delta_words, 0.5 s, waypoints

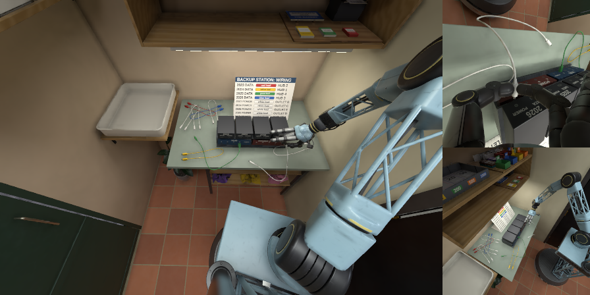R 397 792 545, -50 86 2, -86 -50 7, 3, tips 0 -16 156, 30 126 155, 0 10 159, -30 126 155. Base. Camera 895, 0 83 55, 100 0 0

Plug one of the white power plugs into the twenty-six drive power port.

R left 2 down 1 away 16 tipnear 4 ccw 4 close 3t500516490i500500501m500474482r500500500 B500500500
